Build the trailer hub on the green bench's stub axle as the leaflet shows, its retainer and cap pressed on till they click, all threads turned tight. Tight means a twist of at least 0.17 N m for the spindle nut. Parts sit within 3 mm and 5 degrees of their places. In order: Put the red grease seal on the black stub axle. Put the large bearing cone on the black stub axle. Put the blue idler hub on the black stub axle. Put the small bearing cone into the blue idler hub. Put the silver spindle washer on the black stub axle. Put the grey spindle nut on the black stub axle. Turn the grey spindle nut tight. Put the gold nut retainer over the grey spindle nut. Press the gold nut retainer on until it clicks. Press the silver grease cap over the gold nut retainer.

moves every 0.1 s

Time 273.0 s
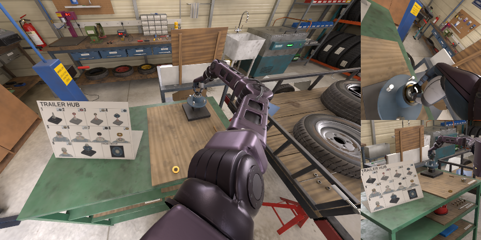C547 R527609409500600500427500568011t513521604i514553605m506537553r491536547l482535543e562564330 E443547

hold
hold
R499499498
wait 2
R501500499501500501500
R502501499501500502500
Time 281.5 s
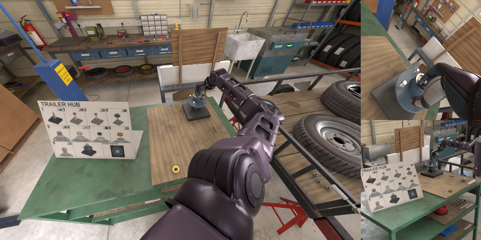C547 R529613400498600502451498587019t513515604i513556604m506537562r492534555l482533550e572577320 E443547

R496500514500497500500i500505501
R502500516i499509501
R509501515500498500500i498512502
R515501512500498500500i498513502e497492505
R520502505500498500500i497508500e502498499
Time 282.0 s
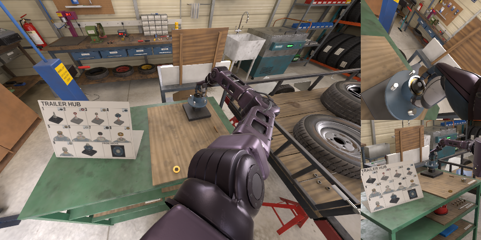C547 R532613406497600501447498585026t513515604i514569606m506537562r492534555l482533550e569573323 E443547

R518500495501498499500i497500499
R510498487501497499500i497498499
R503498485i498497500
R497499485500497500500i500494500
R491500487500497500500i501494500
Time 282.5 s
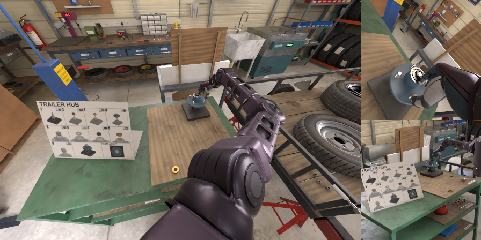C547 R535612400498600502443497582024t513515604i511565605m506537562r492534555l482533550e571576319 E443547

R485500491499496500500i501495500
R482500497499497500500
R484500506500497500500
R487501512500497500500i500504501
R489501515500497500500i500507501
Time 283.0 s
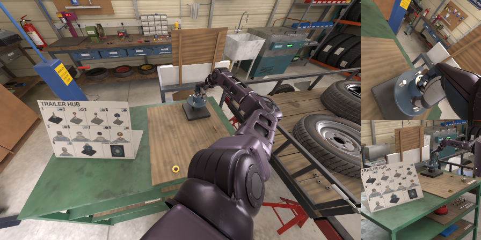C547 R529612402498600501439498579018t513515604i514554604m506537562r492534555l482533550e570575322 E443547

R491501517500497500500i499511501
R496501513i498513501
Ri498509500
R499499499
hold
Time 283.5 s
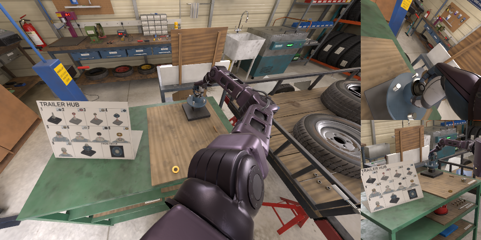C547 R527613405497600501437497578023t513515604i512565605m506537562r492534555l482533550e566572325 E443547

hold
hold
Ri501503500
R500499500500500499500i501502501
R503499500499500499500
R504499500499500499500i501501501
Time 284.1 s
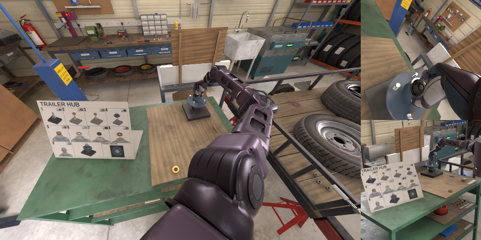C547 R529612405498600500437499578024t513515604i512567606m506537562r492534555l482533550e567572325 E443547

R505500500499500499500i501499500
R505499500500500498500i500497499
R505499500i500497499
R505499500i499495499
R506499500
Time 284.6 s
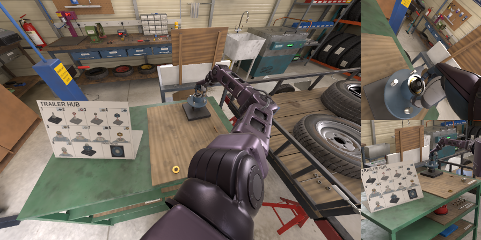C547 R531612406500600500437500578025t513515604i513567605m506537562r492534555l482533550e567571325 E443547

R507499498i500493499
R507500497
R506500495i501492499
R505499494i501491500
R504499493i501491500
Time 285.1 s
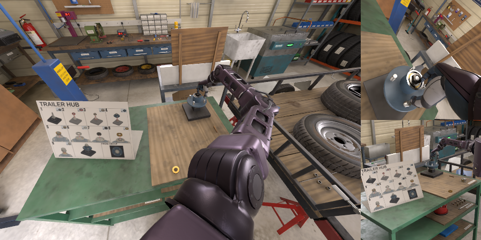C547 R534612405500600500438500578024t513515604i512566605m506537562r492534555l482533550e567572324 E443547

R502499492i501490500
R501499491
R499499490i502492499
R497499491
R496500492
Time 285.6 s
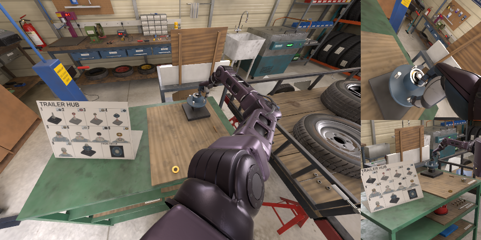C547 R535612402500600501438500578019t513515604i513556604m506537562r492534555l482533550e569575322 E443547

R495501493i501501500
R494501494i501504501
R494500496i500506501
R494500497i500507501e500496502
R493500498i499508501
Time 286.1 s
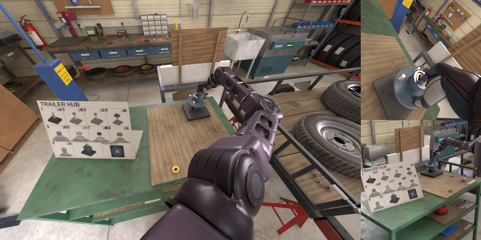C547 R533612400500600500437500578019t513515604i514557605m506537562r492534555l482533550e570576321 E443547

R492500499i499509501
R492500501i499510501
R492500503i499511501
R492500505i499512501
R493500506i498513501
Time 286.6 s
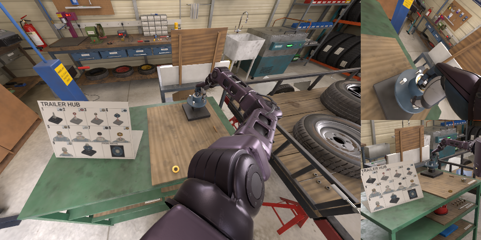C547 R530612401500600500437500578020t513515604i514558605m506537562r492534555l482533550e570574322 E443547

R495500508500500500500i498514500
R498501509i497514500
R500500508i497510500
R501499506i497505500
R502499505i498500500
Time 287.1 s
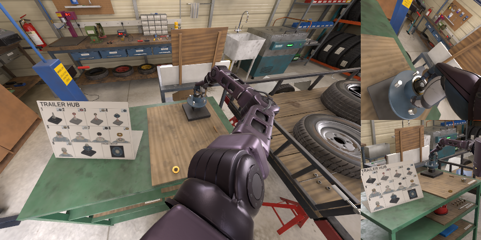C547 R529613404500600500437500578027t513515604i511572605m506537562r492534555l482533550e568572324 E443547

R502499504i500496500
R502499503i501493500
R503500502i502492500
R505500501
R506499500i501494500
